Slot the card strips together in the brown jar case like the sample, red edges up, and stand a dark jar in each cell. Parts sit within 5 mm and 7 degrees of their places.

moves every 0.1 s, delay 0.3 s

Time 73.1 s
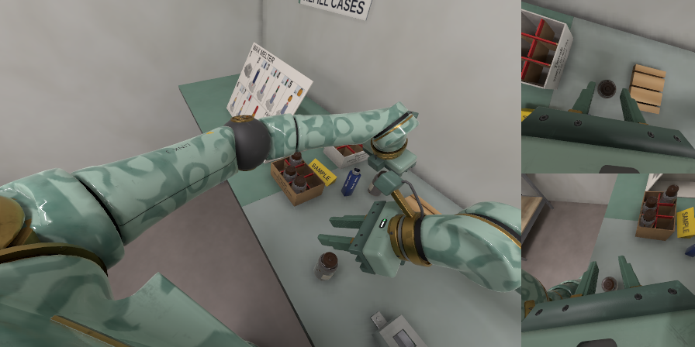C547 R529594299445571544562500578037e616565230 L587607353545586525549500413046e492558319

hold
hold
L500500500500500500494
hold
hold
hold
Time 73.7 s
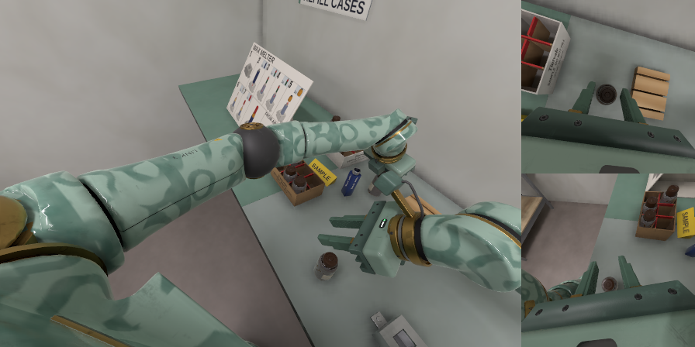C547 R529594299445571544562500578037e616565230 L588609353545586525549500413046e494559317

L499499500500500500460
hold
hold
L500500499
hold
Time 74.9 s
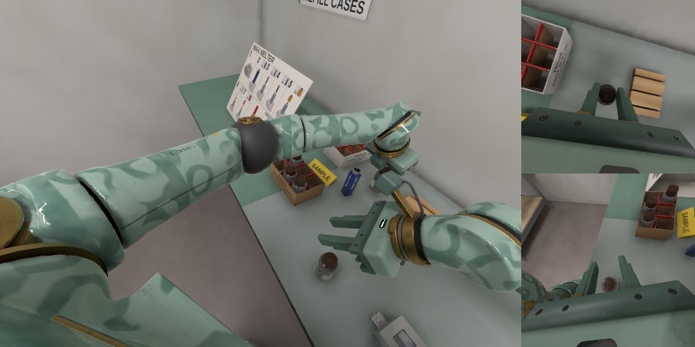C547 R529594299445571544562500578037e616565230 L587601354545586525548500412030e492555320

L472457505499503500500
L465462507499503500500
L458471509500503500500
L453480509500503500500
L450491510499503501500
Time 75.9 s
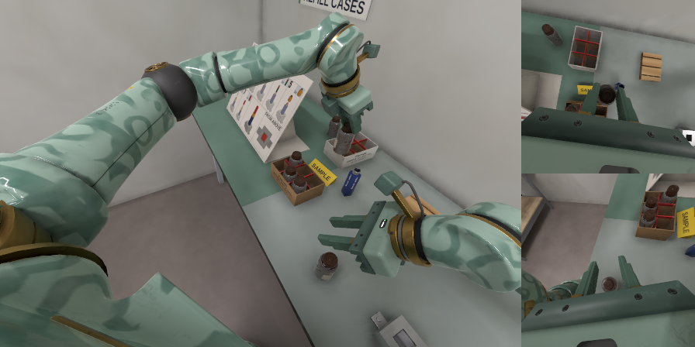C547 R529594299445571544562500578037e616565230 L548575361548586520538500407030e452544337

L478526504e479517497
L487518502500501501500e489513497
L494509500e496505499
hold
hold
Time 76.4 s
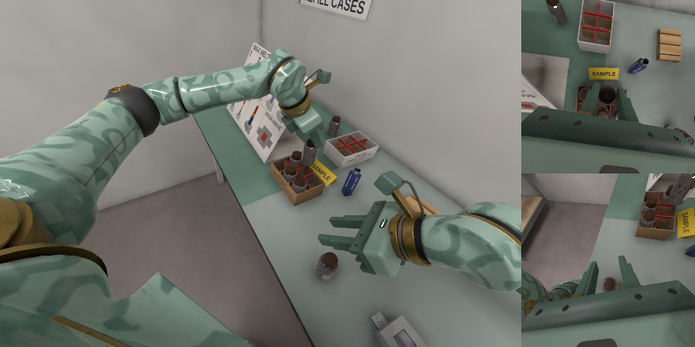C547 R529594299445571544562500578037e616565230 L533589363549586517533500406030e437553335

hold
L497491499
L493481498
L485471496
L478468492
L470482490499501499500
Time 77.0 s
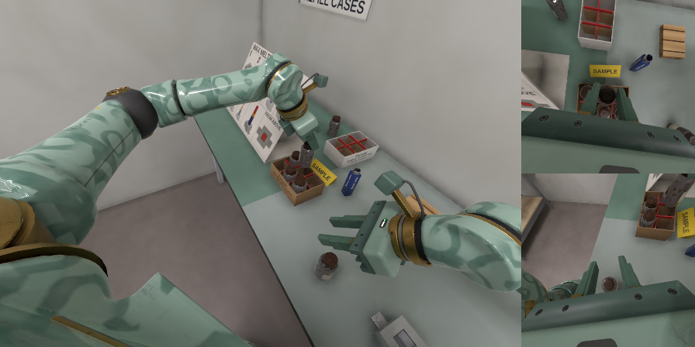C547 R529594299445571544562500578037e616565230 L532587363548586517533500406030e435551336

L467500489
L475511491
L487514494
L495510497
hold
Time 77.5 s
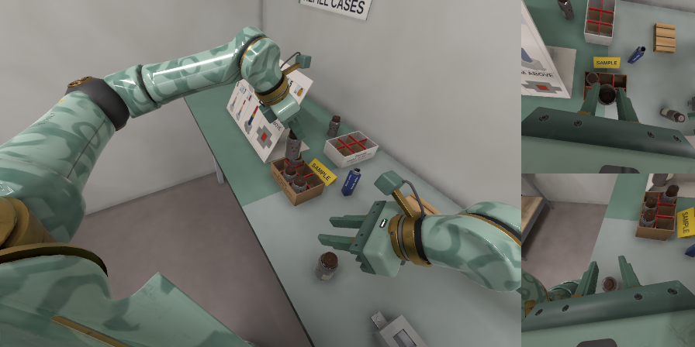C547 R529594299445571544562500578037e616565230 L518579359549585517533500406030e421548333

hold
hold
L505492501
L511485504
L523486507
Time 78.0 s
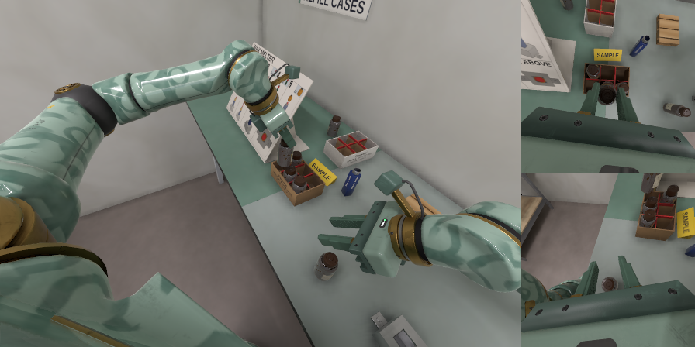C547 R529594299445571544562500578037e616565230 L516583358549586517533500405030e420549332

L531494509501499501500
L530511509
L523526507
L514527504
L506520502
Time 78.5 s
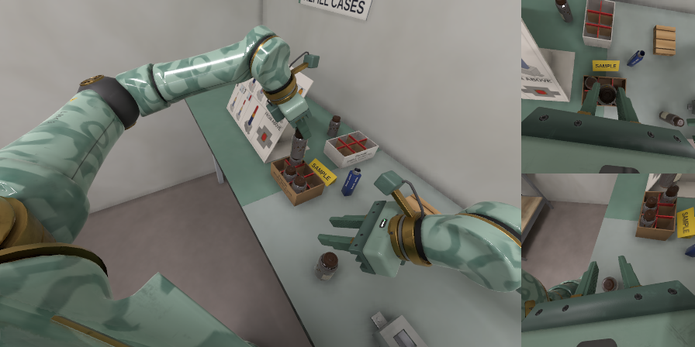C547 R529594299445571544562500578037e616565230 L528580362548586517533500406030e433548336

L502510500
hold
hold
hold
L500505499
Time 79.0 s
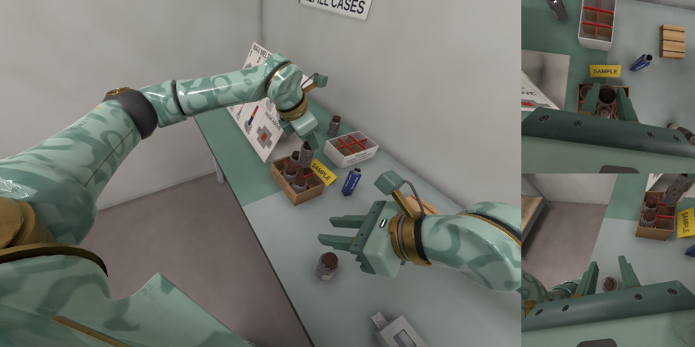C547 R529594299445571544562500578037e616565230 L532589363548586518533500406030e437553336

L500511498
L499513498500501499500
L499511498
L499509499500500500500
L500508499
L500505499
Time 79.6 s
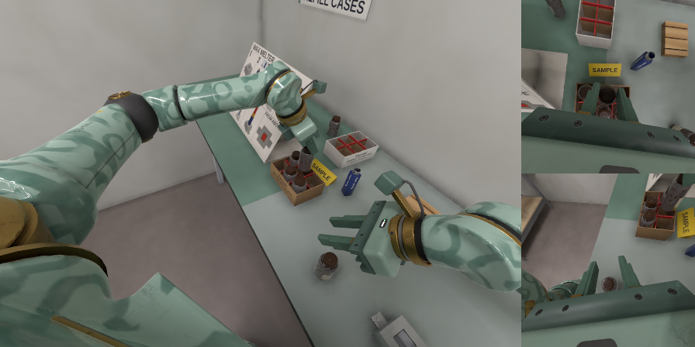C547 R529594299445571544562500578037e616565230 L532594363549585517533500405030e436556335

hold
hold
hold
L500507500
L500516500
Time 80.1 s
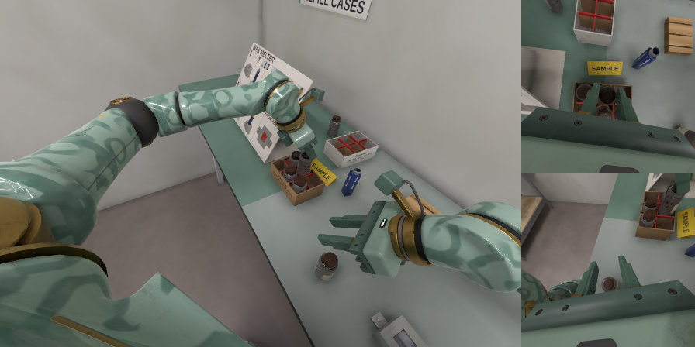C547 R529594299445571544562500578037e616565230 L532597363549586517533500406030e436557335

L500522499
L500522499
L500516499
L500509499
hold
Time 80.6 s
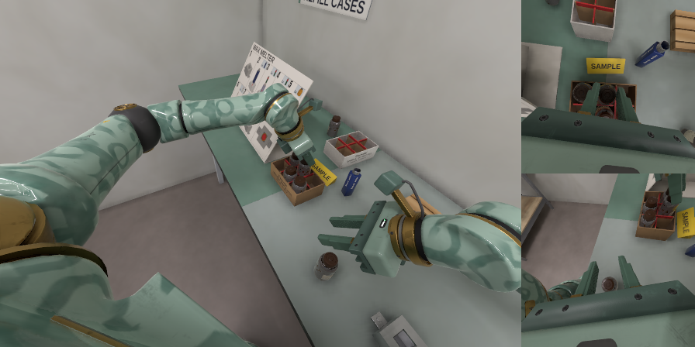C547 R529594299445571544562500578037e616565230 L532606363549586517533500406030e436561334

hold
hold
L499501500500500500510
L499501499500500500507
hold
hold
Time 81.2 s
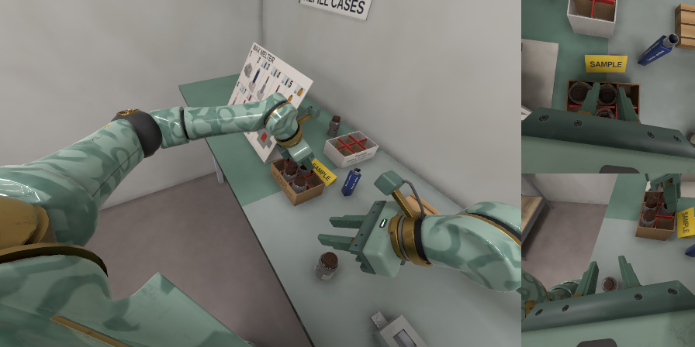C547 R529594299445571544562500578037e616565230 L533608363549585518533501406030e436562333

L500494500
L500484500
L501476493500503497511
L501475481502508492500
L500477472503510488512
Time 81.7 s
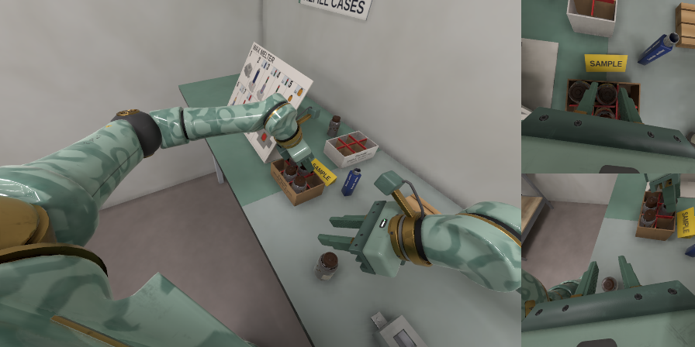C547 R529594299445571544562500578037e616565230 L532607363549586517533500406037e436561334

L499480467502511487500
L500484469501510489500
L500490476501507492500
L500496485500505495500
hold
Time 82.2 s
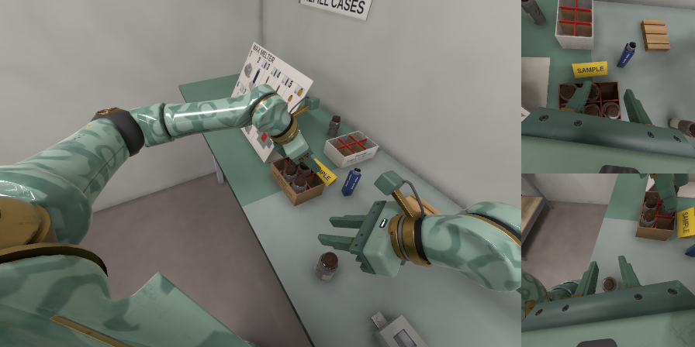C547 R529594299445571544562500578037e616565230 L533595350565575512518500402060e425562331

L500500499500500499503
hold
L500499499500500500500
hold
hold
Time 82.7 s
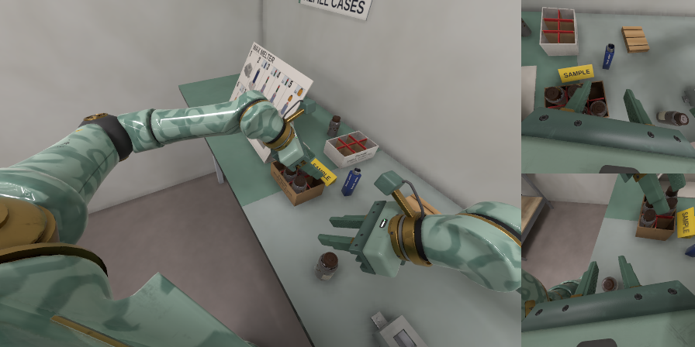C547 R529594299445571544562500578037e616565230 L533593345570571509513500401063e423563330

hold
B501501501
B504504506
B508509513
B512514520
B515518525
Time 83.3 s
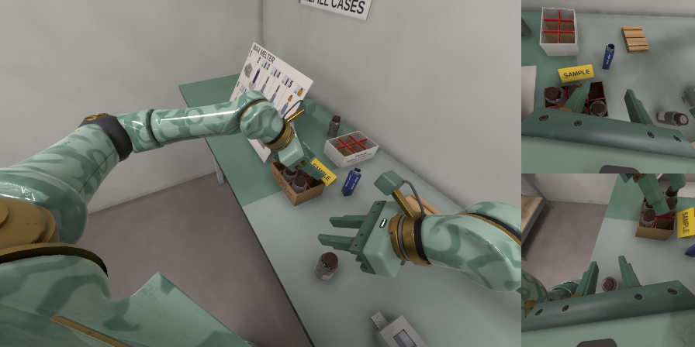C547 R529594299445571544562500578037e616565232 L533593345570571509513500401063e422563331

B518521530
B521524534
B523526538
B524528540
B524528540
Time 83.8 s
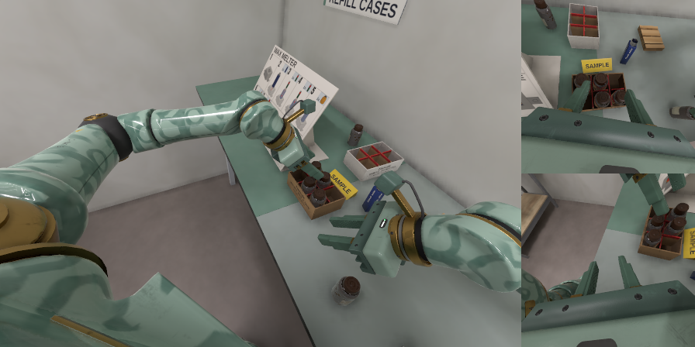C547 R529594299445571544562500578037e615565234 L533593345570571509513500401063e421563331

B524528539
B523527538
B522525535
B519522532
B516518527
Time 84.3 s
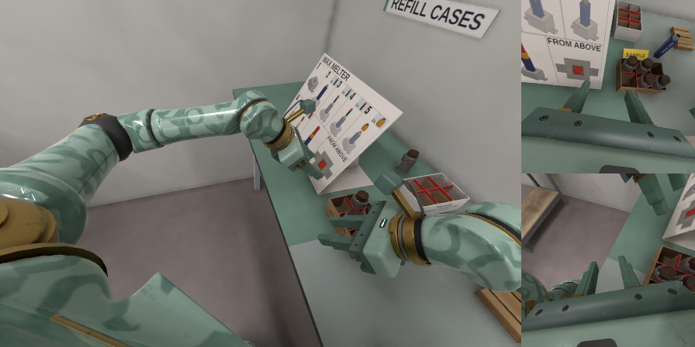C547 R529594299445571544562500578037e615565234 L533593345570571509513500401063e421563331

B513515521
B509510514
B505506508
hold
hold
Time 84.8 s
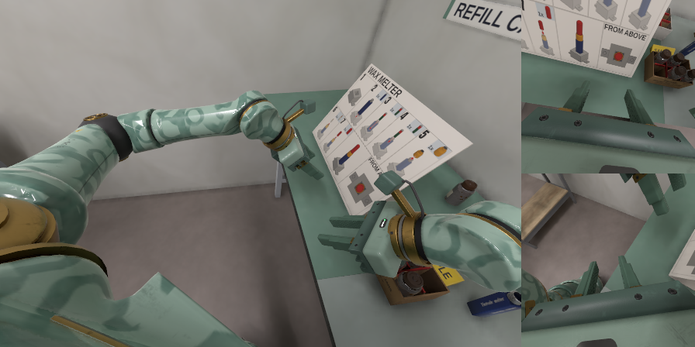C547 R529594299445571544562500578037e616565231 L533593345570571509513500401063e422563330

hold
hold
hold
R510500499500503500500 L503500489500503500500
R522501498500506500503 L506500476500508500500
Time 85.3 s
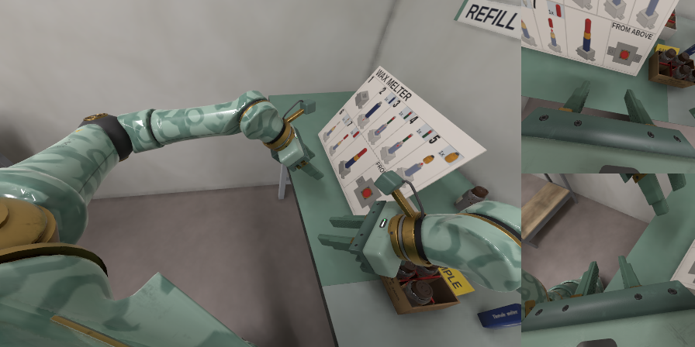C547 R529594299445571544562500578037e616565230 L533593345570571509513500401063e423563330

R536501499501509501500 L510501463500512500500
R546501502501512501506 L512501452500515499500
R552501506501514500500 L513501447500518499500
R554500509500515500504 L514501445500519499500
R555500511500515500500 L514500444499518500500
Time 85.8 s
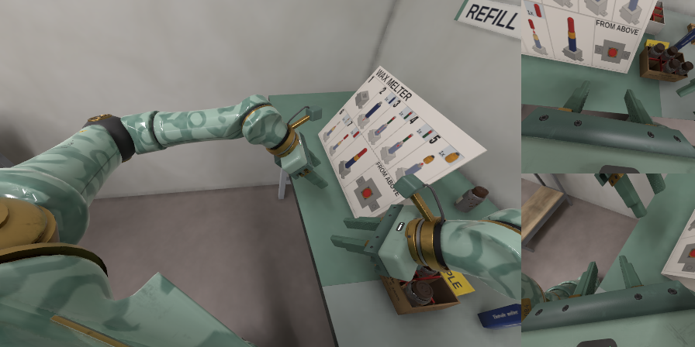C547 R541595299449570550570500571044e621564219 L536594333571571499499500400063e426564331

R555501513501515500503 L513500444499518500500
R554501514501515500500 L513501444499519499500
R553501514501515500503 L513501445500519499500
R553500516501515500500 L513501445500519499500
R554501517501515500503 L512501445499518500500
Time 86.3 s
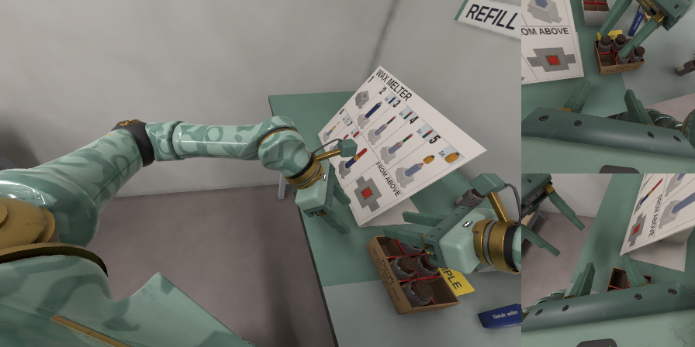C547 R571595305465569563587500549051e624562206 L544594303567570475465500406063e439568332

R553502518501515500500 L512501445499518500500
R552502519501515500503e500498505 L512502446500519499500
R551502520501515500500e500497509 L511502445500519499500
R551502521501515500500e498501513 L511502446499518500500
R551503522501515499500e497503517 L512504446499518500500
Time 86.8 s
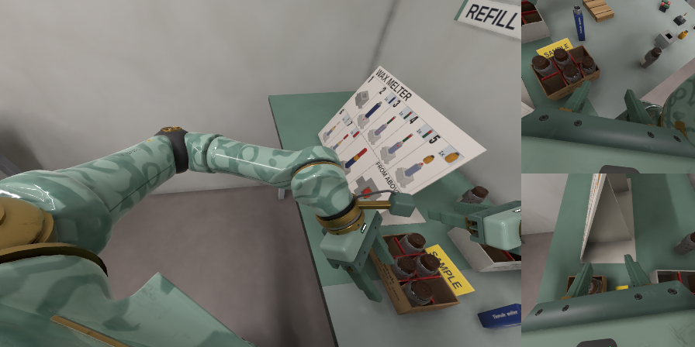C547 R600597315483568571597500523060e625561205 L552596273554569453435500424063e460571329

R550504523501515499500 L511505447499518499500
R547504523501514499500 L510505449499518499500
R541503522502513499503 L510505453500516499500
R531503518501511499500 L508505464500512500500
R521502513501507499500 L505503477500508500500
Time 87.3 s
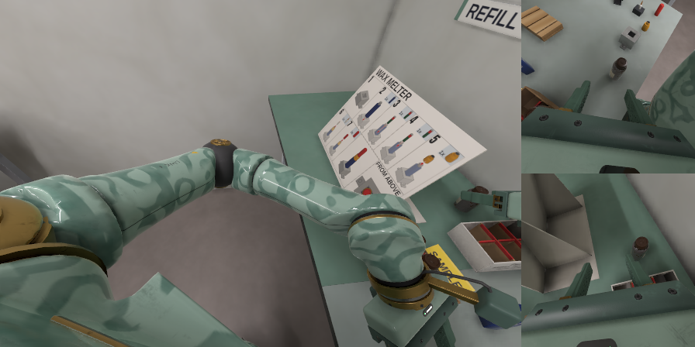C547 R628598327503567574600501495060e623562215 L558598243535569436412500452063e484572319

R509500507501504499500 L501501489
hold
R499499500500500500500
L500500500
hold
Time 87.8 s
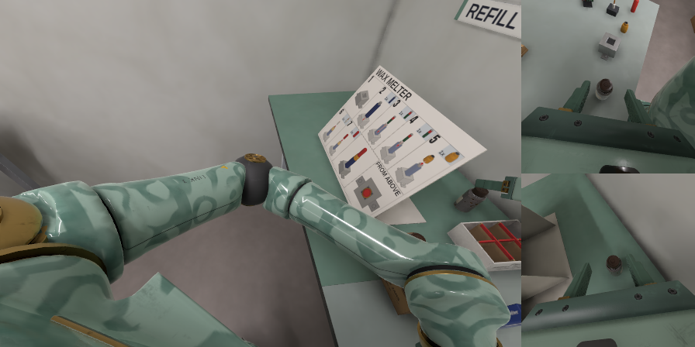C547 R641600334514566574598500481063e620562222 L561600229524569431406500467063e493572312

R499499500
hold
hold
hold
hold
hold
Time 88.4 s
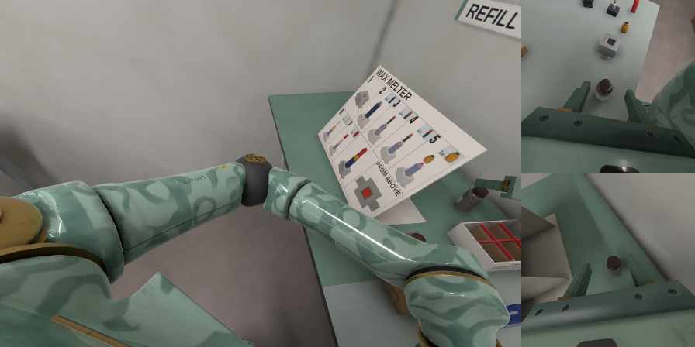C547 R641600334514566574598500481063e620562222 L562600229524568431406500467063e493572312

R499499500
R499499501
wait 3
R503506503500500500492 L502504494500501500492
R506513507500500500483 L505509489500501499483
R507518509 L506514486
R506519510 L505517487
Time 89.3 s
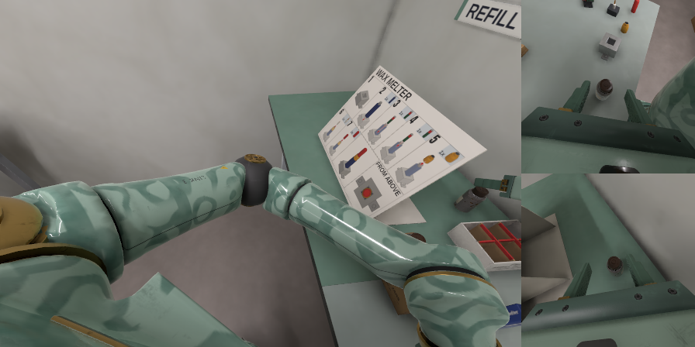C547 R641601335514566574598500481063e620563223 L562601228524568431405500467056e494573312

R503516508 L503515490
R501512504 L501511495500500500500
L500506498
R499501500499500500497 L500501499
hold
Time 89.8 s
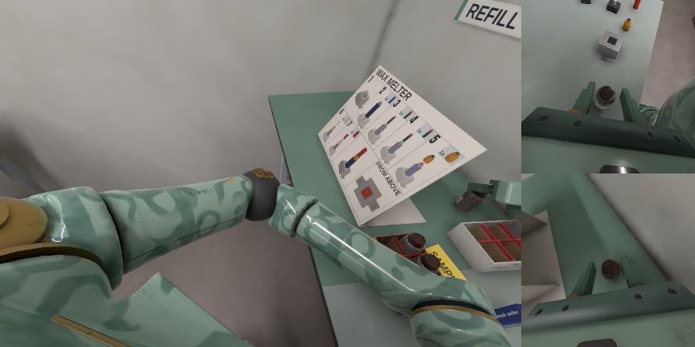C547 R644610339514566574598500481046e616566230 L565609223524568431405500468046e496577306

R500499500500500500497 L500499500500500500494
R500500499
hold
L499500500
hold
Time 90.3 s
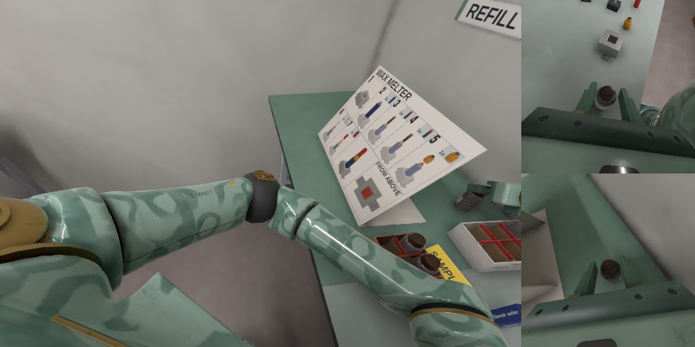C547 R644610339514567573598500481041e616566230 L565609223524568431405500468040e496577306

R500499500500500499460 L499500500500500500460
hold
hold
hold
hold
hold
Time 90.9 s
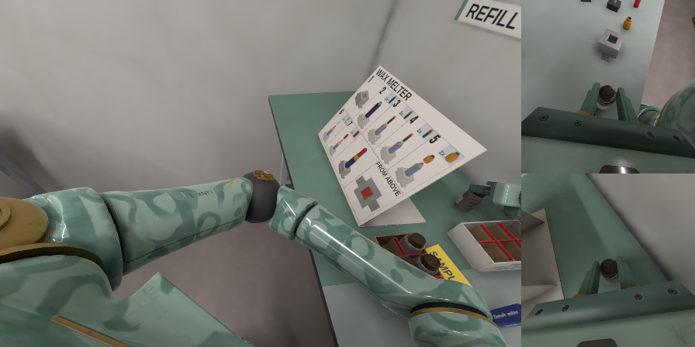C547 R644611339514567573598499481030e616566230 L565609223524568431405500468030e496577306

R497490498500499500500 L499492501
R492479495500497500500 L498483503500499500500
R484467489500493500500 L493475511500497500500
R477460484500489500500 L489472521500495500500
R472456482500487501500 L485470527499494500500
R469456480500487501500 L483470530499494500500
R467457479500486500500 L482471533500494500500
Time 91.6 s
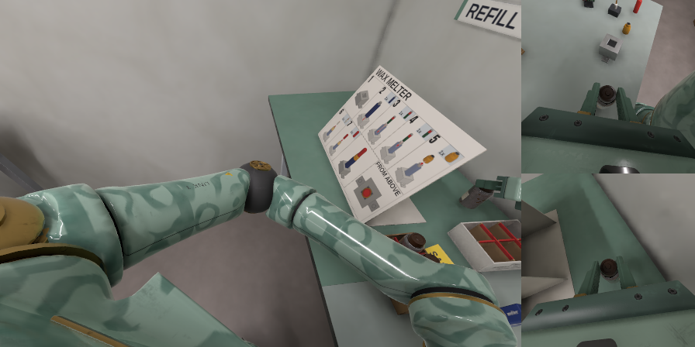C547 R638598335507567574600499491030e620561223 L562599228527568432407500463030e493572312

R465458478500486500500 L481474534500494501500
R463461478500486500500 L481478533500494501500
R461463477500486500500 L483482530500495500500
R459465476500486501500 L487488523500496500500
R457467475500486501500 L491494515
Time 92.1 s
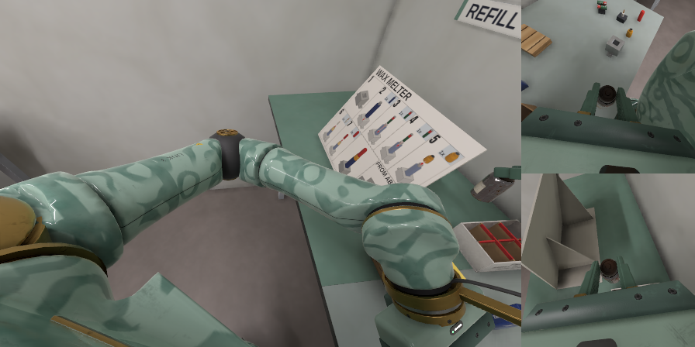C547 R620576323489567574599499515030e626552212 L552585245535568436412500452030e479565325

R455471475500486500500 L496498508500499500500
R453476475500486500500 L498499502
R451481475500487501500
R449488475500486501500
R449500477500486500500
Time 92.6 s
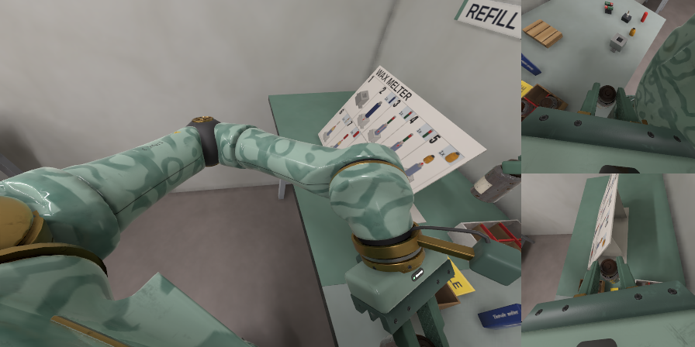C547 R597560310471567569592499539030e627546205 L548582253538568437414500449030e471563329

R451514481500486500500
R460530489500486501500
R472542497500486501500
R486547504500487500500
R497546509500488500500e496517507
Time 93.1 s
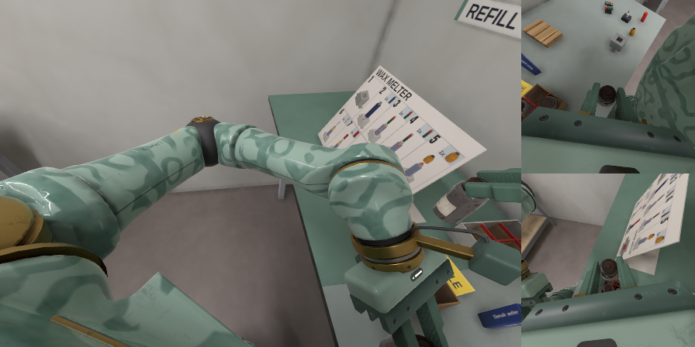C547 R572564299455567559579499561030e627549205 L548582253538568437414500449030e471563329

R502536509500491500500
R503523506500494500500
R503510502
R501502500
hold
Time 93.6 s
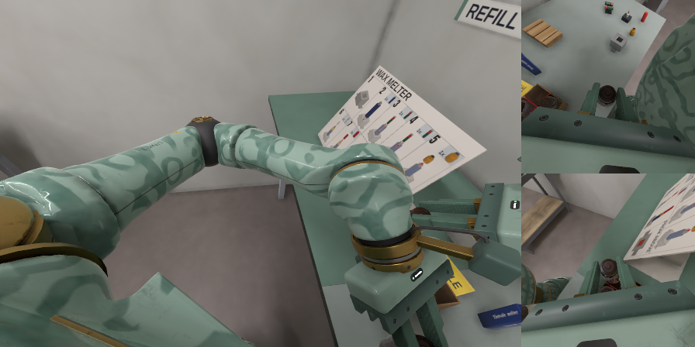C547 R569585303443566549566500575030e625558208 L548582253538568437414500449030e471563329

R499499500
R499501500
R499510499500500499500
R498519498
R498522498
R499521499
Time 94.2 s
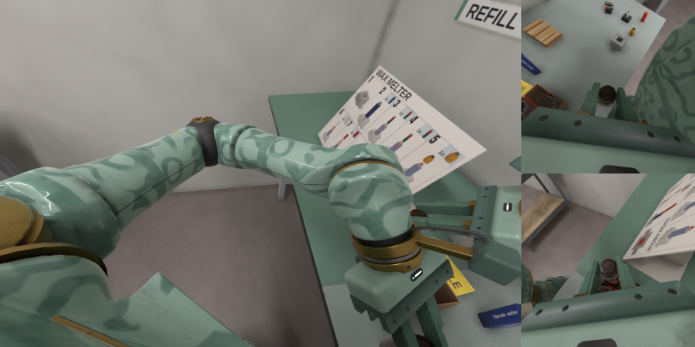C547 R569587303444566549565500576030e625559208 L548582253538568437414500449030e471564329

R499517499
R499511499
R500505499
hold
R500499500
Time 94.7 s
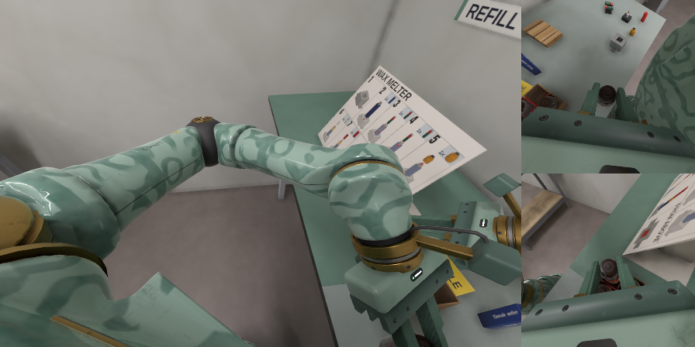C547 R568597302444567549565499576030e624563207 L548582253538568437414500449030e471563329

hold
hold
R500505500
R499513500
R499520500
R500523499
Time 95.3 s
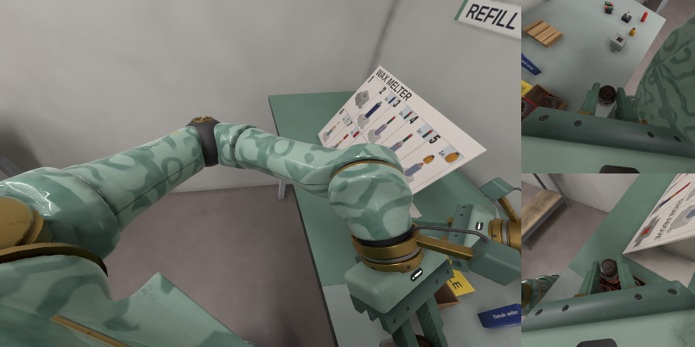C547 R569599302444567549565499576030e624564207 L548582253538568437414500449030e471564329

R500519499
R499512500
R499506500
hold
hold
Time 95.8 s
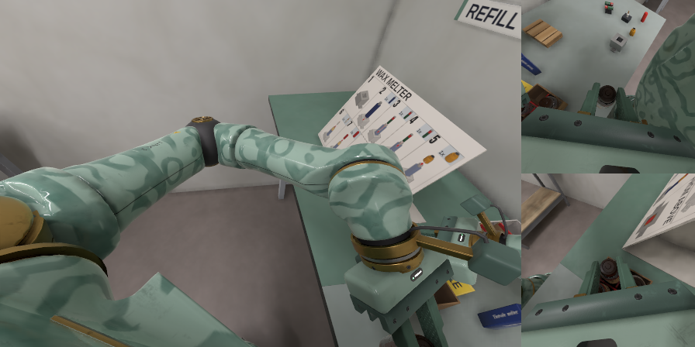C547 R569609303444567549566499576030e622568207 L548582253538568437414500449030e471563329

R500501499500500499510
R499501499500500499507
R499498500
R499489500
R502481500500500500503 L501499500500499500500
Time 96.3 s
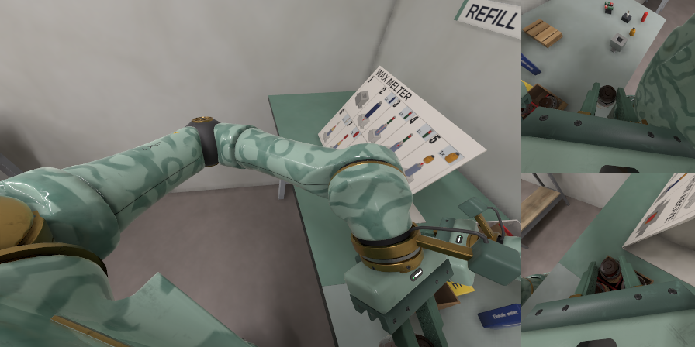C547 R569610302444567549566499576037e622568207 L548582253538568437414500449030e471564329

R512476498499503500500 L508498504500496500500
R524472496499507500507 L516496510500493500500
R533473494499510499500 L526495516500488500500
R539474493499511499505 L535496521500484500500
R542476492499511499500 L539499524501482500500
